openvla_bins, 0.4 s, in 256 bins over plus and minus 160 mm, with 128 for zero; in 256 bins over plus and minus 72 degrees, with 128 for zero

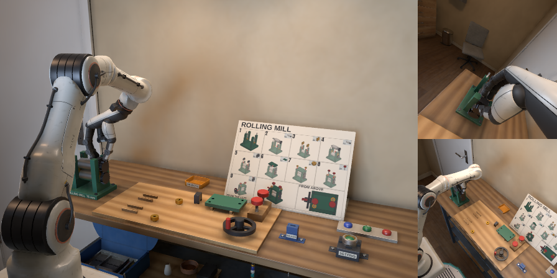R -401 60 1428, -9 97 21, -92 -16 35, 27, tips 22 43 176, 34 91 177, 9 91 177, -14 58 87, -31 57 79. Base. Camera 609, 0 -96 -28

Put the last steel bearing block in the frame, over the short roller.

129 108 122 128 128 128 63 128 125 128 127 131 129 128 131 129 128 128 132 128 128 131 128 128 128
